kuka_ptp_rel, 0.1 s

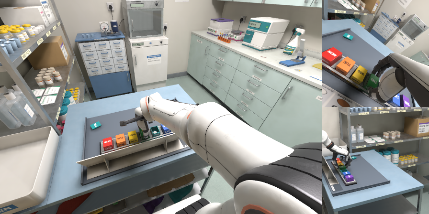R joints -4 -15 135 -13 27 1, 513 40 67, 0 -1 -100, 100 0 0, 46, tips 22 34 176, 34 101 178, 9 101 177, -14 61 80, -31 60 73. Torso joints 395. Base. Camera 21 127 632, 72 -27 -64, -34 -94 0

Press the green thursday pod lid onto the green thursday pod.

PTP_REL {A1 0.00, A2 0.34, A3 0.29, A4 0.00, A5 -0.64, A6 0.31}
GRIP(31.0)
SET_middle({middle_x 0.5, middle_y -1.1, middle_z -0.3})
